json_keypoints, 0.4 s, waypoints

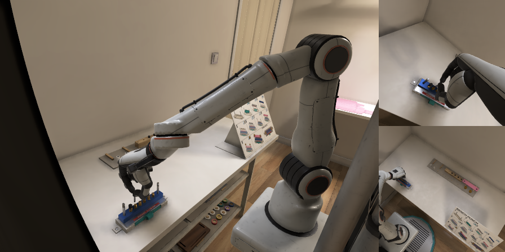R 462 347 897, 0 -1 -100, 100 0 0, 0, tips 25 51 155, 26 77 157, 9 64 90, -15 61 80, -32 59 73. Base. Camera -19 693 1406, 57 -71 -41, -76 -65 7
{"arm": {"points": [461.9, 347.6, 1016.8, 452.4, 346.8, 896.7, 472.4, 346.8, 896.8], "thumb": [25.2, 51.1, 154.8], "index": [26.1, 77.4, 156.9], "middle": [9.4, 63.9, 89.5], "ring": [-14.8, 61.1, 79.9], "little": [-31.7, 58.9, 72.9]}, "base": [0.0, 0.0, 0.000]}

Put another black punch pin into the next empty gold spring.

{"arm": {"points": [459.1, 347.7, 1001.0, 449.0, 347.4, 881.0, 469.3, 347.5, 881.0], "thumb": [25.7, 55.2, 152.9], "index": [26.6, 73.4, 154.9], "middle": [9.4, 63.4, 89.3], "ring": [-14.3, 61.5, 79.6], "little": [-31.1, 58.7, 73.3]}, "base": [0.0, -0.5, 0.000]}
